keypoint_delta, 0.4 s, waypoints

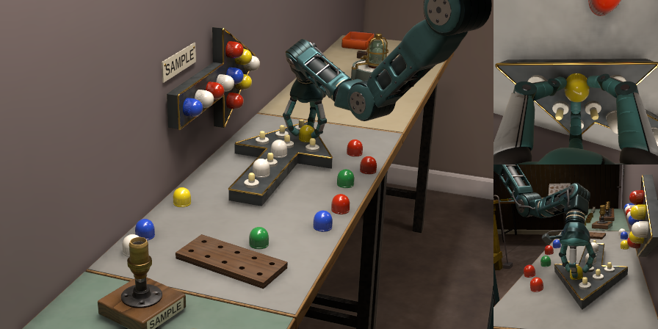R 166 827 2097, 0 100 0, -37 0 -93, 40, tips 0 -26 151, 25 15 151, -26 15 151. Base. Camera 887, 0 41 91, 100 0 0

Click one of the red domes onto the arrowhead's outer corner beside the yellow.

R533472470507499520493500481t500487501i508504500m492505500
